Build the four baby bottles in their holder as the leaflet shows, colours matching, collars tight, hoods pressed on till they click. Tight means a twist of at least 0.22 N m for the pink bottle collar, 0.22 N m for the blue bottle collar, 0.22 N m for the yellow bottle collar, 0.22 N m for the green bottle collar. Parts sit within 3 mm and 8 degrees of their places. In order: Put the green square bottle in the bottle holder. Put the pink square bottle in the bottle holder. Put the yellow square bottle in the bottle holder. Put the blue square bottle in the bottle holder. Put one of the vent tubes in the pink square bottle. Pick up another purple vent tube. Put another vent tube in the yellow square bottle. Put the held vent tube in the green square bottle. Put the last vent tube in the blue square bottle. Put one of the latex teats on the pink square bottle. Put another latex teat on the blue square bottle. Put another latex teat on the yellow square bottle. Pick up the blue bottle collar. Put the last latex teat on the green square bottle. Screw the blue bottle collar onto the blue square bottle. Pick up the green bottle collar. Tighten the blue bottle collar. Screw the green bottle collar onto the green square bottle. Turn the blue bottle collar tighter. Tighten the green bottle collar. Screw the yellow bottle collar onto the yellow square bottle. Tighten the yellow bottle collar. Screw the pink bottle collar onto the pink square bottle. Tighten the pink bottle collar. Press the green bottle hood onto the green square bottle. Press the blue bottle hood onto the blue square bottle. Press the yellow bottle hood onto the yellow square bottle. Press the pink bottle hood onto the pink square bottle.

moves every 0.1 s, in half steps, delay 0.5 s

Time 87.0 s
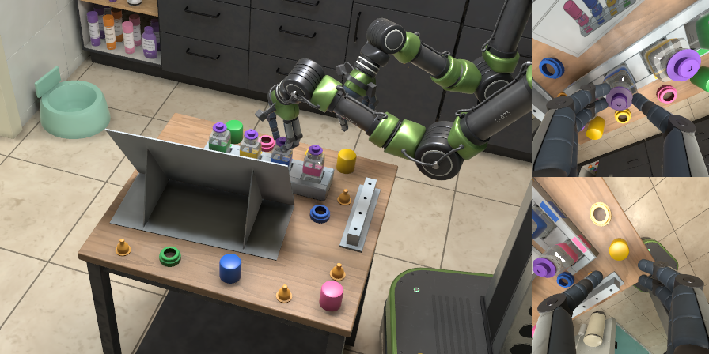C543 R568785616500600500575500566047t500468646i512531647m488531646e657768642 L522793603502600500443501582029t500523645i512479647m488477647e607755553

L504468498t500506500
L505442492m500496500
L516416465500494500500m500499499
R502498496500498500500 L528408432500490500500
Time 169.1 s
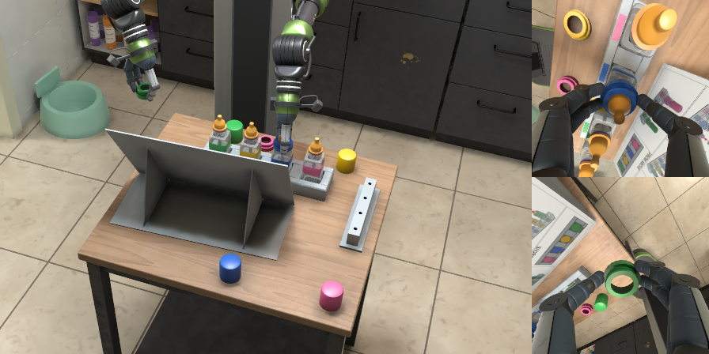C543 R433775627500600500436500577040t500472645i512526646m488531646e441723725 L523793603499600501497501400041t500530645i512472646m488471646e547721702

L500498502
hold
hold
hold
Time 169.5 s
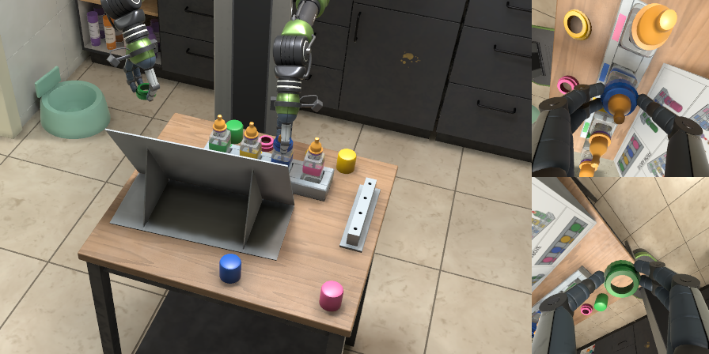C543 R433775627500600500436500577040t500472645i512526646m488531646e441723725 L523793603499600501497501400041t500530645i512472646m488471646e547721702

L500502502t500483495i500513497m500515496
L500504502500498500500t500495499i500504499m500504499
Lt500501500i500499500m500499500
L500504502500496500500t500502500i500498500m500498500
L500504502500494500500t500503500i500497500m500497500
L500504500500488500500t500504500i500495500m500496500
L500502500500466500500t500506500i500494500m500495500
L502500502500440500500t500504501
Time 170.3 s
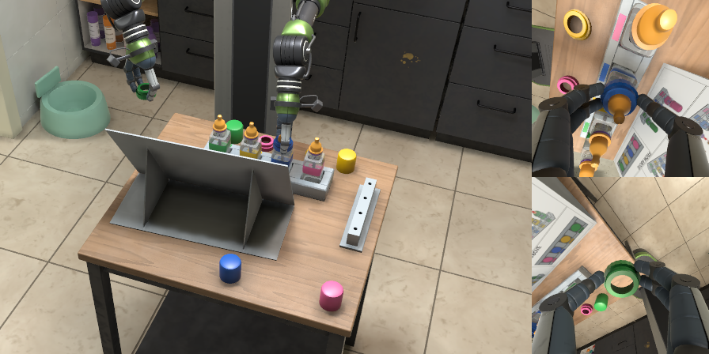C543 R433775627500600500436500577040t500472645i512526646m488531646e441723725 L523793603499600501497501400042t500530645i512471646m488470646e547721702

L502500504500408500500
L502498502500384500500
L500496498498368498500
L502498498500360498500
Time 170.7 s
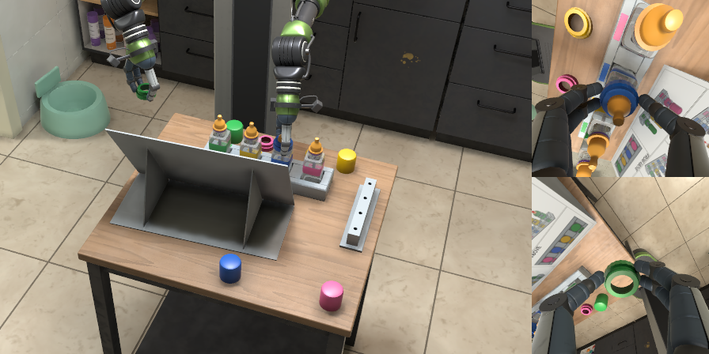C543 R433775627500600500436500577040t500472645i512526646m488531646e441723725 L523794603499600501501501400049t500533645i512468646m488467646e547721702

L502498500500358498500i500500501
L502498502500358498500
L500496504502358498500
L500496504502356500500
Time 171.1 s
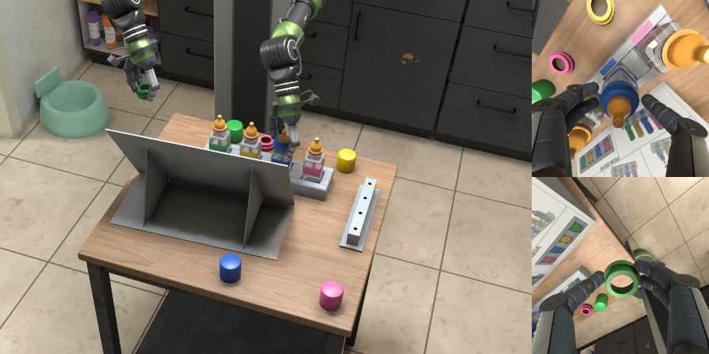C543 R433775627500600500436500577040t500472645i512526646m488531646e441723725 L523794603498600501546502411057t500537645i512464646m488463646e544720698

L500496504502356500500
L502496506504356500500
L502496506504358502500
L500496504504358502500
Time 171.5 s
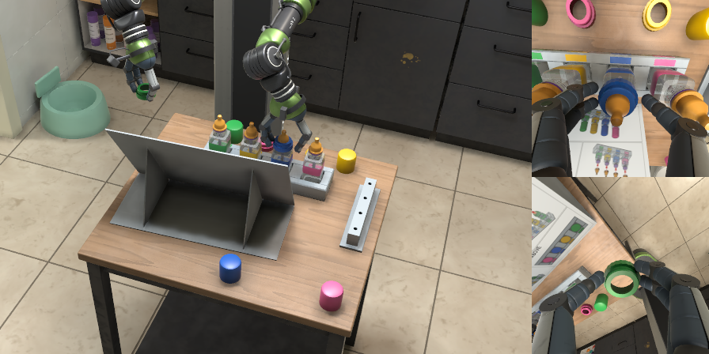C543 R433775627500600500436500577040t500472645i512526646m488531646e441723725 L523795603498600498597502475057t500537645i512463647m488463646e538714686

L500496504502358502500
L498496504502356502500
L498498506502356504500
L498496504500356504500
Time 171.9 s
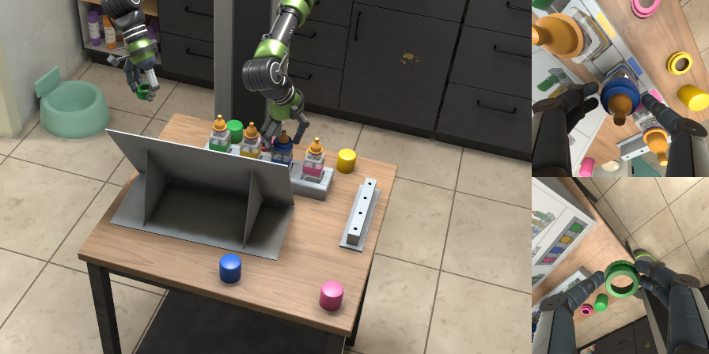C543 R433775627500600500436500577040t500472645i512526646m488531646e441723725 L523795603500600497582502557057t500537645i512463647m488463646e535705670

L500498502500356504500
L498498502500356504500
L498498502498356504500
L498498502498356504500
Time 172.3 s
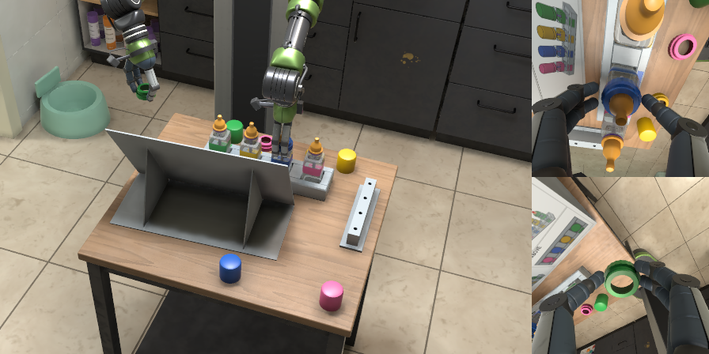C543 R433775627500600500436500577040t500472645i512526646m488531646e441723725 L523794603502600498512501599057t500537645i512463647m488463646e538700662

L498496500498356504500
L498496500496356504500
L498496500496356502500
L500498500496358502500
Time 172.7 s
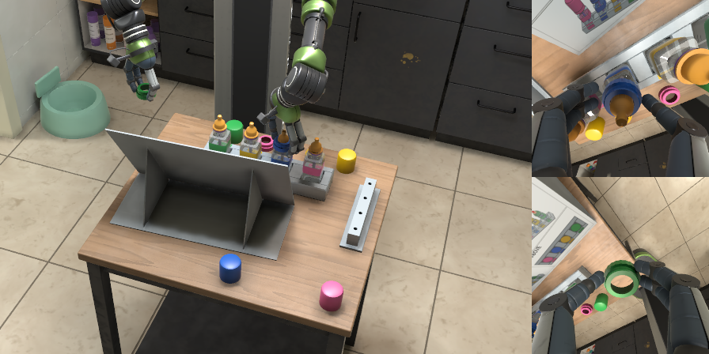C543 R433775627500600500436500577040t500472645i512526646m488531646e441723725 L523794603503600500433502574057t500537645i512463647m488463646e545707670

L500498500496366502500
L498498498496374502500
L498496498494398502500
L498496496494438500500
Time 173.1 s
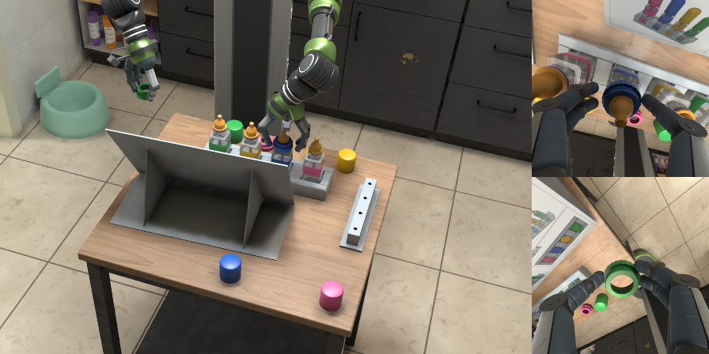C543 R433775627500600500436500577040t500472645i512526646m488531646e441723725 L523794603502600502400502497057t500537645i512463647m488463646e548715685

hold
L500498500498492500500
L500498502
hold
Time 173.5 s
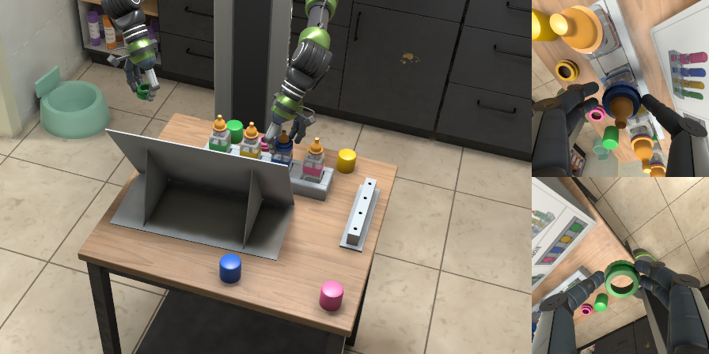C543 R433775627500600500436500577040t500472645i512526646m488531646e441723725 L523795603500600503433503426057t500537645i512463647m488463646e549720698

hold
L500498504500502500500t500495500i500505500m500505501
Ri500487497 L500496504
L500496502500506500500t500495500i500505500m500505500
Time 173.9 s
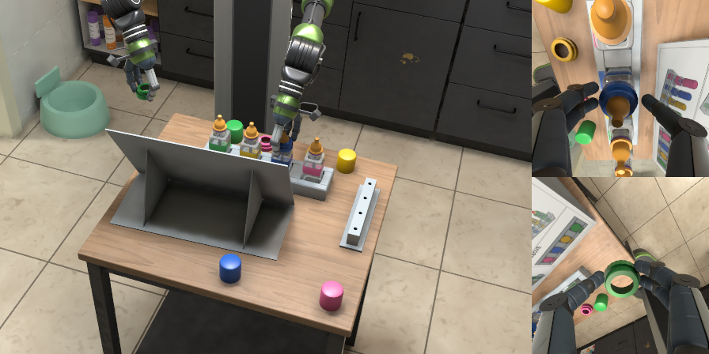C543 R433775627500600500436500577040t500472645i512526646m488531646e441723725 L523794603499600501456501410057t500537645i512463647m488463646e548721701

L500498502500512500500t500495500i500506500m500505500
L500498502500534500500t500495500i500506500m500505500
L500498502500560500500t500499500i500501500m500501500
L500500502500594500500t500491498i500507498m500507498
L500500502500620500500t500482494i500514496m500514496
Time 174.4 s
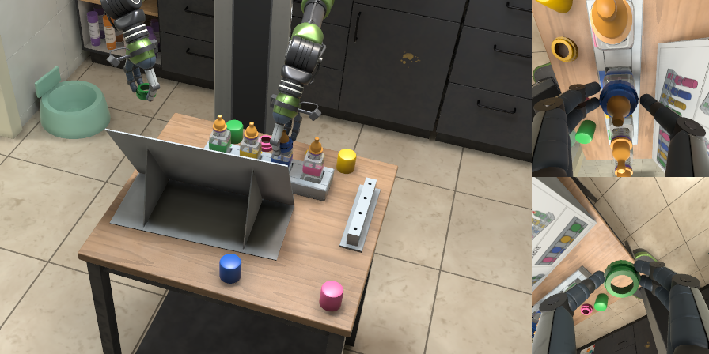C543 R433775627500600500436500577040t500472645i512526646m488531646e441723725 L523794603499600501456500410051t500534646i512466647m488466647e548721701

L500500502500636500500t500474491i500520494m500519495
L500498502500642502500
L500498502500644502500i500520495m500520495
L500498504502644502500i500520494
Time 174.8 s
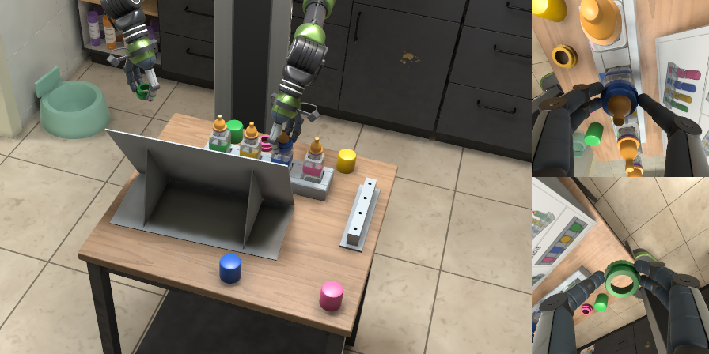C543 R433775627500600500436500577040t500472645i512526646m488531646e441723725 L523794603500600501441501419045t500531646i512470647m488469647e548720700

L500498504502644500500
L502498504502644500500
L502498504502644500500
L502498504502644498500
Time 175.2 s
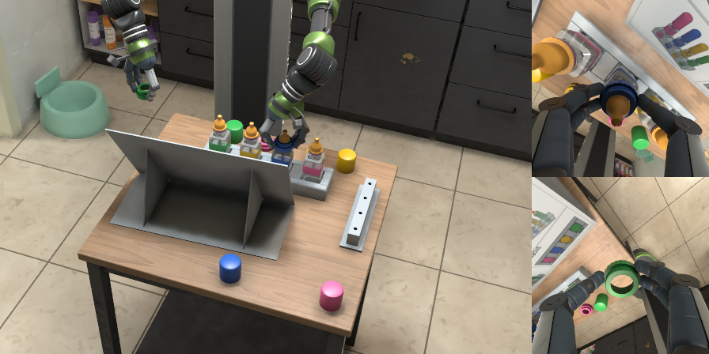C543 R433775627500600500436500577040t500472645i512526646m488531646e441723725 L523794603502600501402502482042t500529645i512471646m488470646e549717689

L502498504502644498500
L502498504502644496500
L504498504502644496500
L504498504500644496500
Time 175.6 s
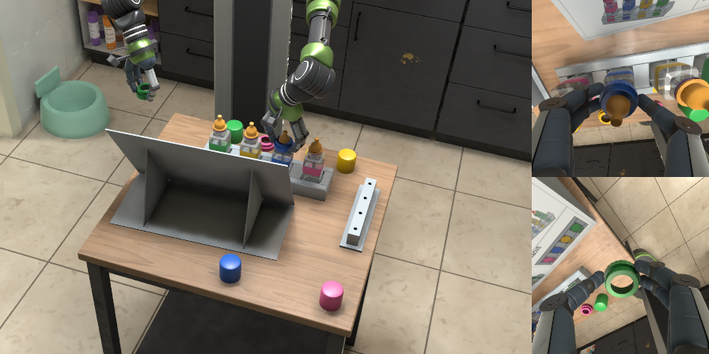C543 R433775627500600500436500577040t500472645i512526646m488531646e441723725 L523794603501600499422501563042t500529645i512471646m488470646e546709674

L504498502500644498500
L504498502500644498500
L504498502498644496500
L502498502498644496500
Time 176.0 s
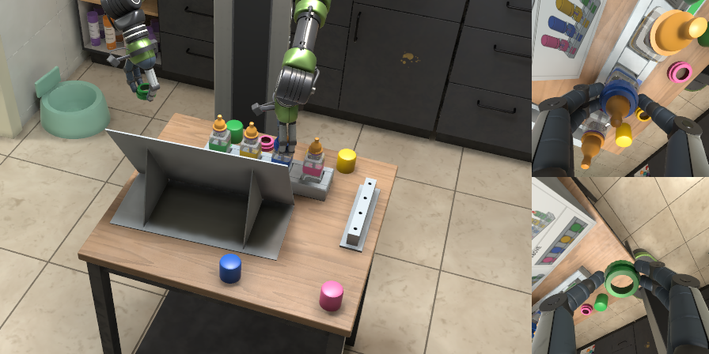C543 R433775627500600500436500577040t500472645i512526646m488531646e441723725 L523794603500600499496501600042t500529645i512471646m488470646e540701663

L502498502498644498500
L502498502498642498500
L502500502498642498500
L502500502498644498500
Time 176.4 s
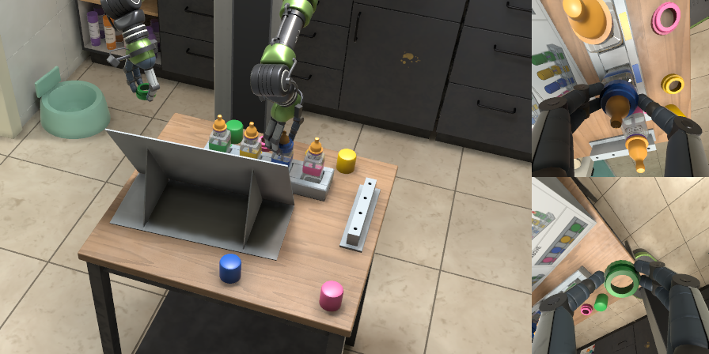C543 R433775627500600500436500577040t500472645i512526646m488531646e441723725 L523794603499600499573502568042t500529645i512471646m488470646e535703668

L502498502498644498500
L502498500498642500500
L502498500496634500500
L500498500496624502500
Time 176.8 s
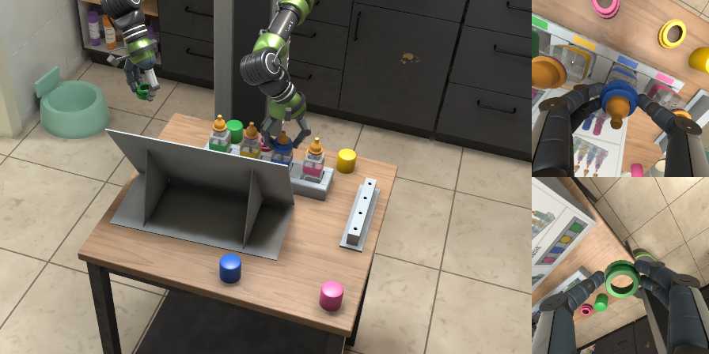C543 R433775627500600500436500577040t500472645i512526646m488531646e441723725 L523794603498600500599502489042t500529645i512471646m488470646e537713682

L500498498496596502500
L500498498496556502500
L500498498496524502500
hold
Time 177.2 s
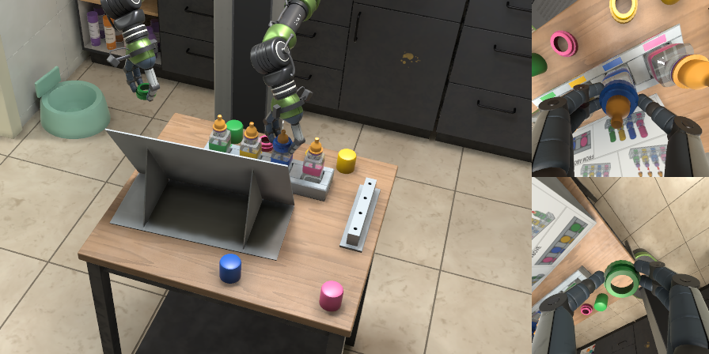C543 R433775627500600500436500577040t500472645i512526646m488531646e441723725 L523795603499600502557502418042t500529645i512471646m488470646e543719696

hold
hold
Lt500488497i500510498m500511498
L500498502500498500500t500501500i500501500m500501500
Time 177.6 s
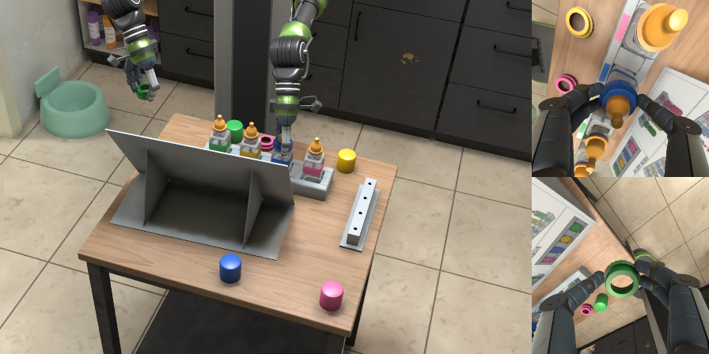C543 R433775627500600500436500577040t500472645i512526646m488531646e441723725 L523795603500600502500502400042t500529645i512471646m488470646e546721701

L500498502500496500500t500501500i500499500m500499500
Lt500502500i500497500m500497500
L500500502498494500500t500503500i500496500m500496500
L500498502498488500500t500505500i500494500m500495500
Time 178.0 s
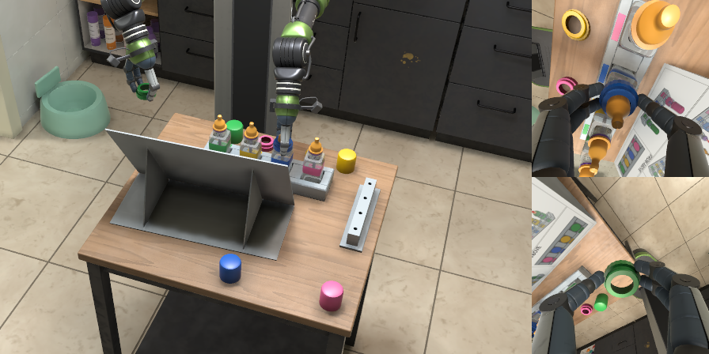C543 R433775627500600500436500577040t500472645i512526646m488531646e441723725 L523795603499600501496501400042t500529645i512471646m488470646e547721702

L500498502500466500500t500505500
L502498502500440500500i500497500
L502498502500412500500m500499500
L502496500498394500500
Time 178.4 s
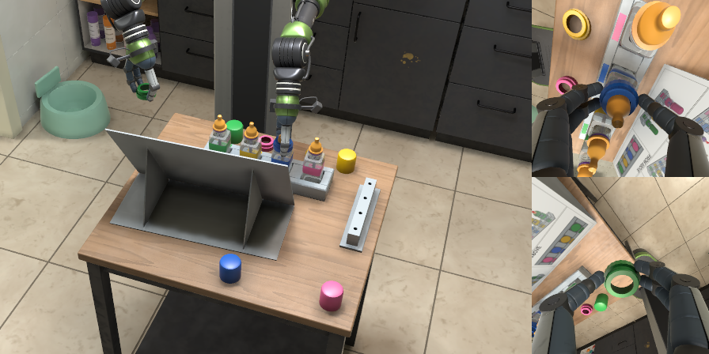C543 R433775627500600500436500577040t500472645i512526646m488531646e441723725 L523794603499600501498501400047t500532645i512468647m488468647e547721701

L502496500498384500500t500501501
L502496500498380500500
L502498502500378498500
L500498502500378498500
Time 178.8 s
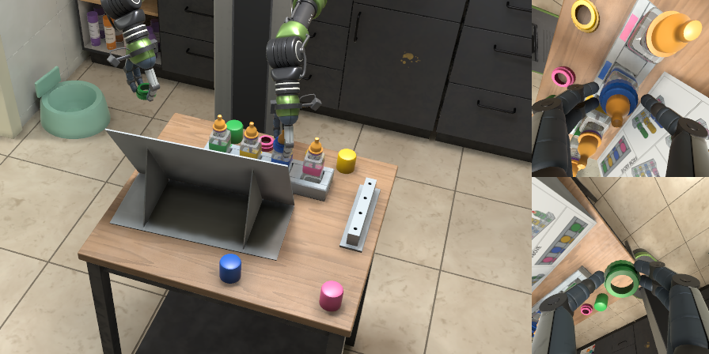C543 R433775627500600500436500577040t500472645i512526646m488531646e441723725 L523795603499600501522501402056t500537645i512464647m488464647e546720701

L500498502502378500500
L500498502502378500500
L500496504502378500500
L500496504502378500500
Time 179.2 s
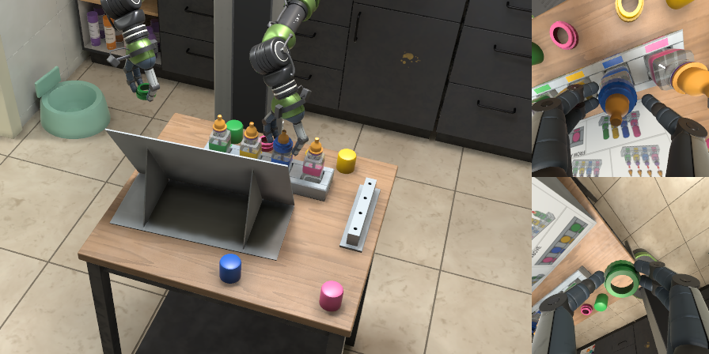C543 R433775627500600500436500577040t500472645i512526646m488531646e441723725 L523794603498600499579501438057t500538646i512464647m488464647e542718694

L502496504502378500500
L502496504502384500500
L502496504502418500500
hold
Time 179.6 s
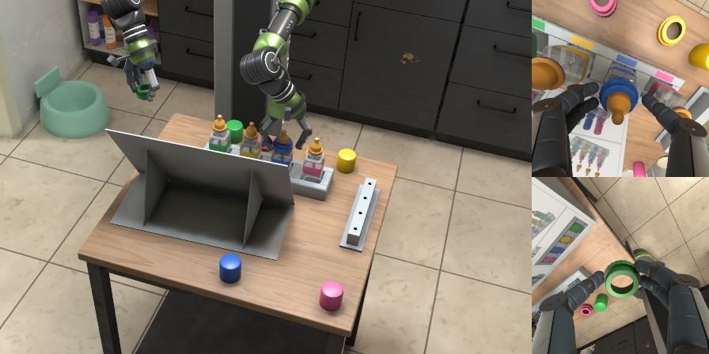C543 R433775627500600500436500577040t500472645i512526646m488531646e441723725 L523794603499600498600501507057t500538646i512464647m488464647e536712681

hold
hold
hold
L500500502t500496500i500504500m500504500
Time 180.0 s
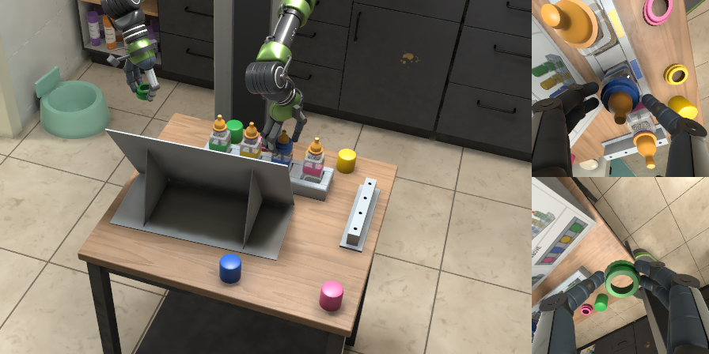C543 R433775627500600500436500577040t500472645i512526646m488531646e441723725 L523794603501600498571501570057t500538646i512464647m488464647e534704669

L500502504500502502500t500495500i500505500m500505500
L500502504500506502500t500495500i500505500m500505500
L502500504500512500500t500494500i500505500m500505500
L502498502500534500500t500494500i500505500m500505500
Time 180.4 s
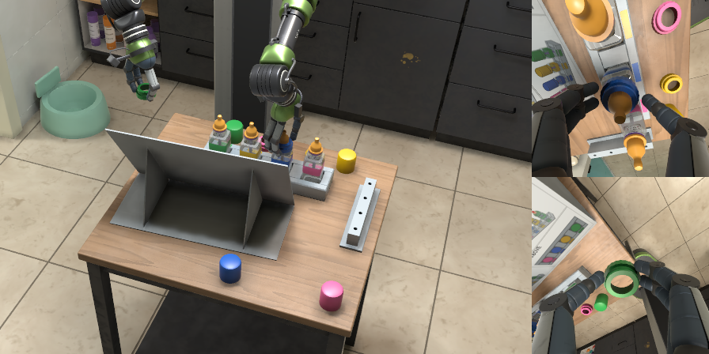C543 R433775627500600500436500577040t500472645i512526646m488531646e441723725 L523794603501600499563500577057t500538646i512464647m488464647e535702666

L502498502500558500500t500499500i500501500m500505500
L502498502498584500500t500495498i500504499m500503499
L502498502498602500500t500485495i500511497m500510497
L502498502498610500500t500475491i500518495m500517495
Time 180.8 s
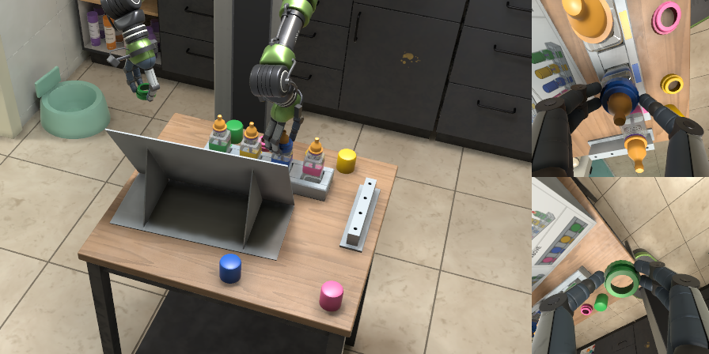C543 R433775627500600500436500577040t500472645i512526646m488531646e441723725 L523795603500600499565501576048t500533646i512468647m488468647e535702666

L502498502500610498500t500474491i500520495m500519495
L502498502500590498500t500476492m500520495
L502498502498566498500
L502498502498546498500i500521494
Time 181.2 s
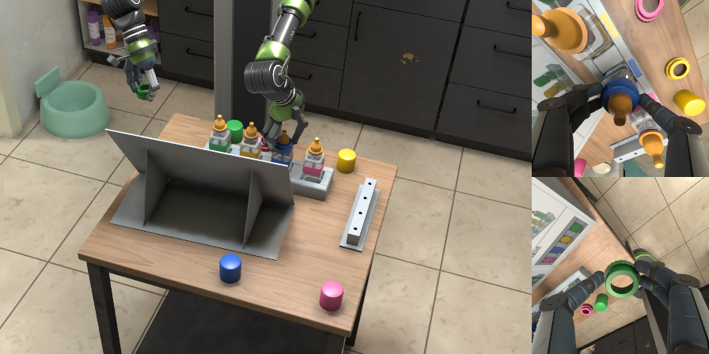C543 R433775627500600500436500577040t500472645i512526646m488531646e441723725 L523795603499600499588501548045t500531646i512469647m488470647e534705670

L502500502498540498500
L502500502500538498500
L502500502500538500500
L502498502498538500500
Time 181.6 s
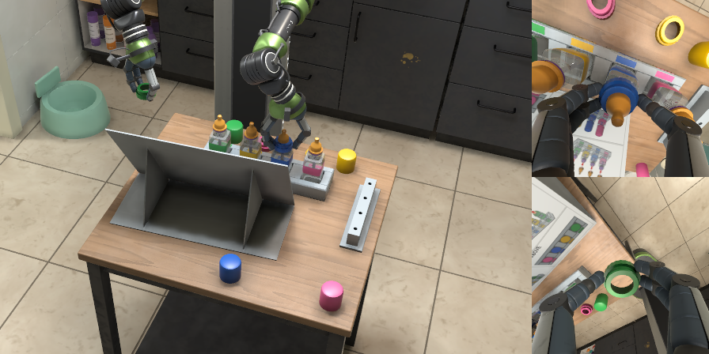C543 R433775627500600500436500577040t500472645i512526646m488531646e441723725 L523795603499600500599501489042t500529644i512470646m488470646e536712681

L502498502498538500500
L502498502498538498500
L502498502498538498500
L502498502498540500500
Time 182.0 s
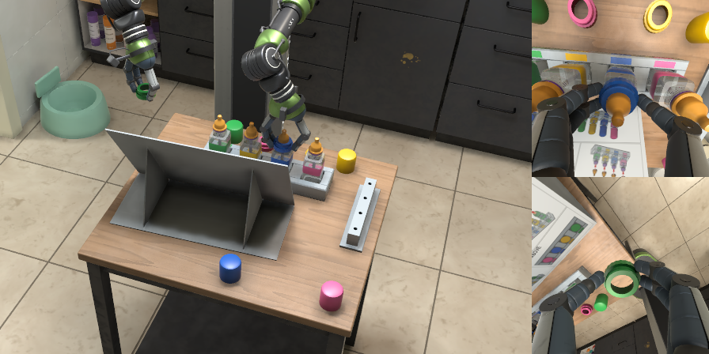C543 R433775627500600500436500577040t500472645i512526646m488531646e441723725 L523795603499600500594501465042t500529644i512470646m488471646e538715686

L502498502500540500500
L502500502500540500500
L502498500498540498500
L502498500498540500500
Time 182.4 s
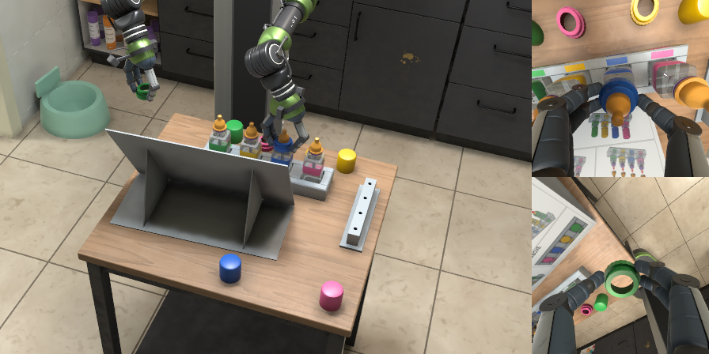C543 R433775627500600500436500577040t500472645i512526646m488531646e441723725 L523795603499600500583501445042t500529644i512470646m488470646e540717690

L502498500498538500500
L502500502498532500500
L504500502498524498500
L502498502500492500500
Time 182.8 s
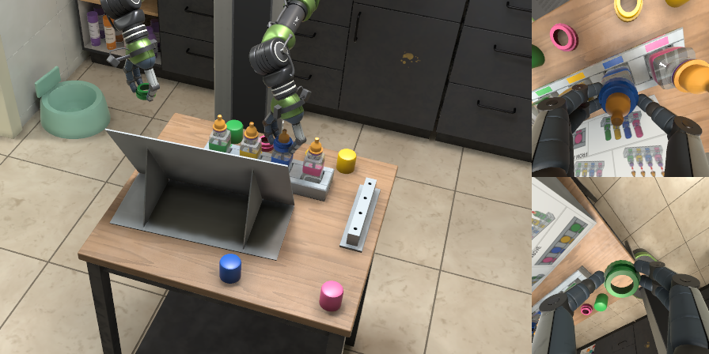C543 R433775627500600500436500577040t500472645i512526646m488531646e441723725 L523795603498600500569501427042t500529644i512470646m488470646e542718694

hold
hold
hold
hold
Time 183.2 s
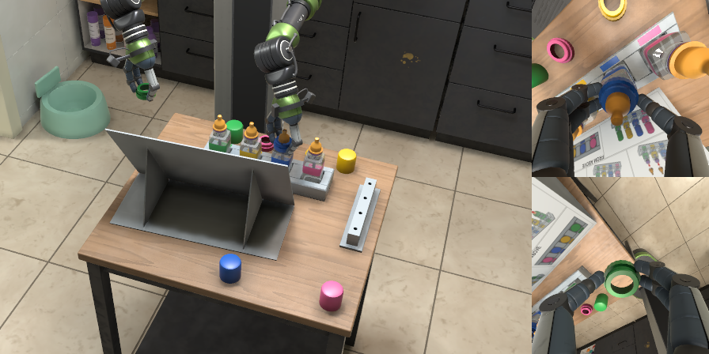C543 R433775627500600500436500577040t500472645i512526646m488531646e441723725 L523795603498600500553501415042t500529644i512469646m488471646e543719697

L500498502500508500500
L500498502500516500500
L502498502500522500500
L502498502498524500500
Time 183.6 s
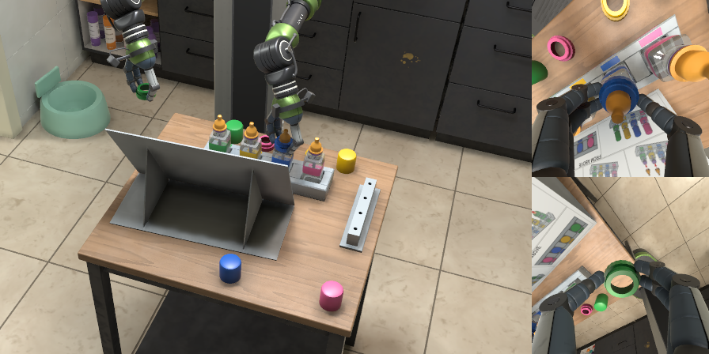C543 R433775627500600500436500577040t500472645i512526646m488531646e441723725 L523795603498600500557502418042t500529644i512469646m488472646e543719696

hold
hold
L502498502500506500500
hold
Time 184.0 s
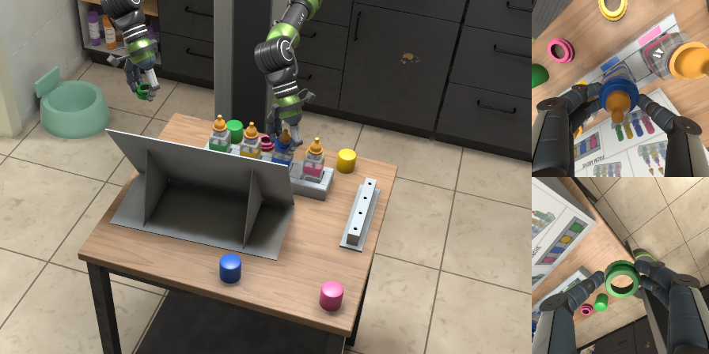C543 R433775627500600500436500577040t500472645i512526646m488531646e441723725 L523795603498600501553502415041t500529644i512469646m488472646e543719697

hold
hold
R508496500498482500500 Lt500483495i500517496m500513496
R516496497496464500500 L502498502500504498500t500494499i500506499m500505499
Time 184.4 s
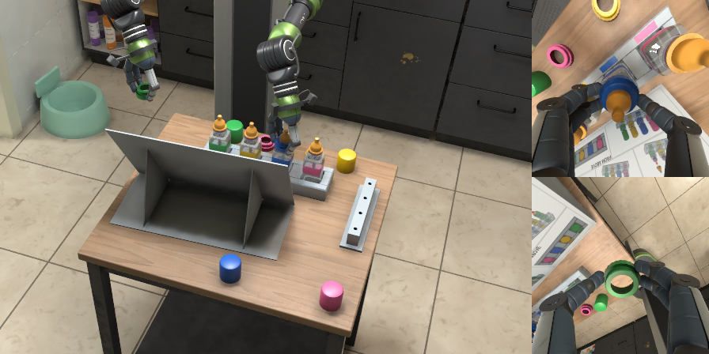C543 R433775627500600500436500577040t500472645i512526646m488531646e441723725 L523795603498600500546501411041t500528644i512469646m488472646e544720698

R526496492492444502500 Lt500501500i500499500m500499500
R529496490488432505500 Lt500502500i500498500m500498500
R531496488482424505500 L502498502500502500500t500503500i500497500m500497500
R529496486480422507500 L502492502t500504500i500496500m500496500
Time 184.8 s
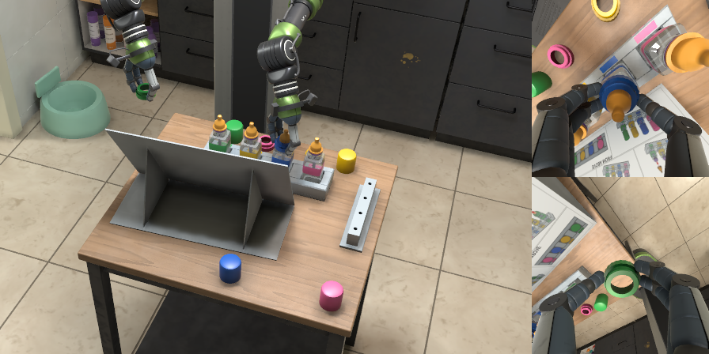C543 R433775627500600500436500577040t500472645i512526646m488531646e441723725 L523795603497600501546502411041t500528644i512469646m488472646e544720698

R527496484476424507500 L502468502t500510500i500491500m500489500
R525496484475426510500 L504442506500498500500i500494500
R523498485475426514500 L521422523500496500500t500507501m500493500
R523498485475428516500 L545424547500492500500
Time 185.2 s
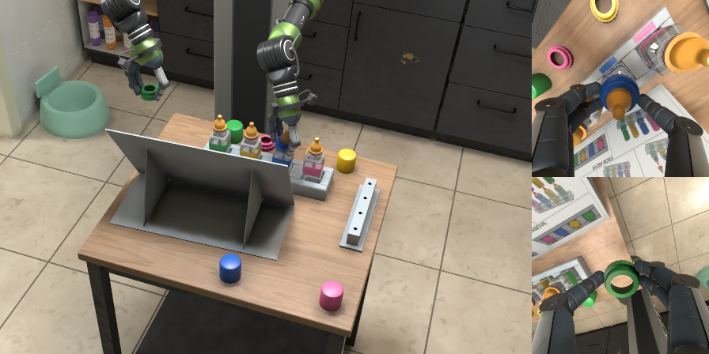C543 R437775625499600495414501551040t500472645i512526646m488531646e440723723 L523794603498600501545501410045t500531645i512467647m488471646e544719698

R523498485473428518500 L575460574500486500500
R525498484473428520500 L596504590500482498500
R525498484475428524500 L598554590500480498500
R525500484477428525500 L585588581500482496500
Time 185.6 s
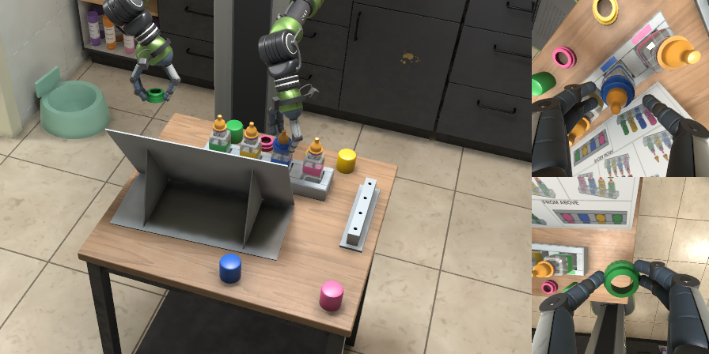C543 R442775622499598480400501508040t500472645i512526646m488531646e440722720 L523788603498600501545501411062t500540645i512460647m488461646e544720699

R523502487480428527500 L562614558500486496500
R523502489484426531500 L540624540
R523502489486426533500 L521612521
R523500491490426535500 L511586511
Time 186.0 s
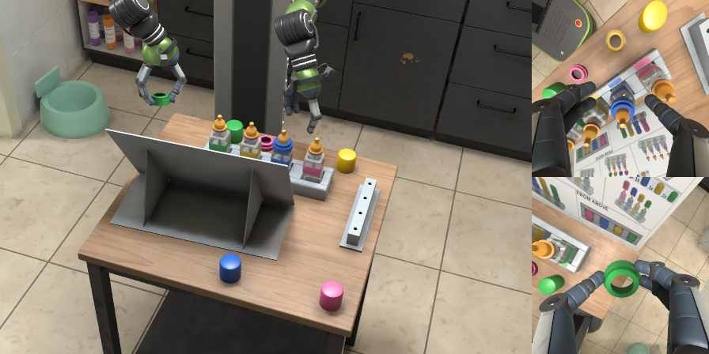C543 R446774619500594465407487466040t500472645i512526646m488531646e441722718 L536783615498600500552501415065t500542646i512460647m488460646e549722711

R524500495492424535500 L504550506
R524500497494424536500 L500522506
R524500499494424536500 L500506504
R524500497494424538500
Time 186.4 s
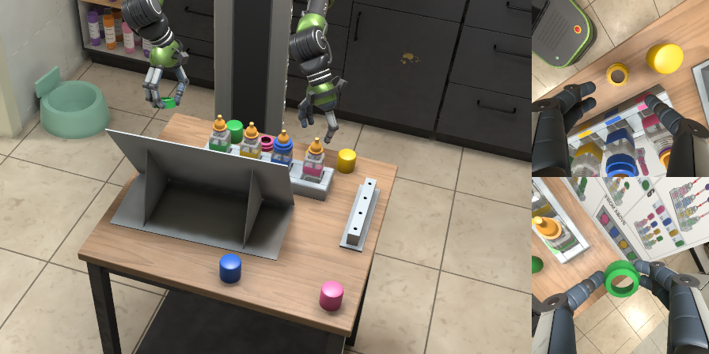C543 R450775616503589454434467433040t500472645i512526646m488531646e441722716 L546802625500600500558500419065t500542646i512460647m488460646e552723721

R522498497494424538500
R522498497496424538500
R522498499496426536500
R524498499496426536500
